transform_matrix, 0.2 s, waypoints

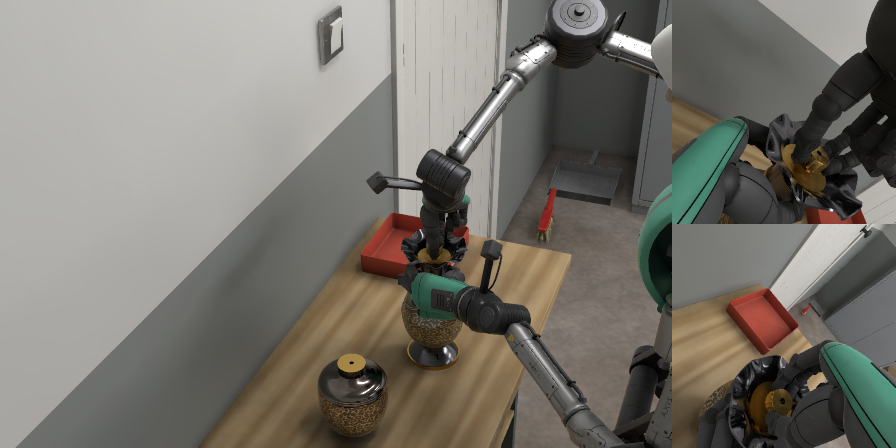R 473 -48 235, -1 1 -100, 32 -95 -2, 19, tips 16 29 124, 23 64 125, 6 63 124, -10 40 61, -21 40 55. L 474 -43 188, 33 -89 -30, -94 -35 0, 39, tips 15 -19 124, 24 -72 126, 8 -74 125, -10 -43 56, -22 -42 51. Base. Camera 37 1178 1094, 38 -76 -53, -90 -42 -5
right matrix: 0.947 0.321 -0.013 0.473 0.321 -0.947 0.015 -0.048 -0.008 -0.018 -1.000 0.235; gripper: 0.019; thumb: 0.016 0.029 0.124; index: 0.023 0.064 0.125; middle: 0.006 0.063 0.124; ring: -0.010 0.040 0.061; little: -0.021 0.040 0.055
left matrix: 0.101 -0.938 0.331 0.474 -0.286 -0.346 -0.893 -0.043 0.953 -0.004 -0.304 0.188; gripper: 0.039; thumb: 0.015 -0.019 0.124; index: 0.024 -0.072 0.126; middle: 0.008 -0.074 0.125; ring: -0.010 -0.043 0.056; little: -0.022 -0.042 0.051
base: 0.000 0.000 0.000

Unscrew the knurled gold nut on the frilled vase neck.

right matrix: 0.685 0.728 -0.011 0.475 0.728 -0.685 0.016 -0.050 0.004 -0.019 -1.000 0.235; gripper: 0.004; thumb: 0.015 0.042 0.121; index: 0.023 0.059 0.124; middle: 0.006 0.061 0.123; ring: -0.010 0.040 0.059; little: -0.021 0.040 0.053
left matrix: 0.107 -0.938 0.330 0.474 -0.292 -0.347 -0.891 -0.043 0.950 -0.001 -0.311 0.185; gripper: 0.024; thumb: 0.016 -0.048 0.116; index: 0.023 -0.060 0.123; middle: 0.006 -0.060 0.121; ring: -0.011 -0.043 0.056; little: -0.021 -0.041 0.051
